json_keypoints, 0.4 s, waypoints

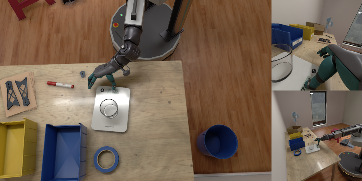R 642 428 64, 43 30 -85, 78 -60 18, 93, tips 15 -10 122, 22 104 119, 4 105 123, -13 106 120, -29 102 98. Camera 701 768 1003, -18 -23 -96, -79 61 0
{"arm": {"points": [590.6, 392.0, 166.4, 597.8, 462.1, 54.1, 686.2, 394.7, 74.5], "thumb": [15.2, -9.8, 121.8], "index": [21.5, 103.9, 118.9], "middle": [4.1, 105.3, 123.1], "ring": [-12.8, 105.6, 119.6], "little": [-28.6, 101.6, 98.4]}}

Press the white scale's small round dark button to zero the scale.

{"arm": {"points": [591.2, 390.9, 160.2, 598.4, 460.9, 47.7, 686.8, 393.5, 68.3], "thumb": [15.4, -10.5, 121.9], "index": [21.5, 104.5, 118.7], "middle": [4.4, 104.7, 123.0], "ring": [-12.8, 106.6, 119.2], "little": [-28.2, 101.1, 98.5]}}
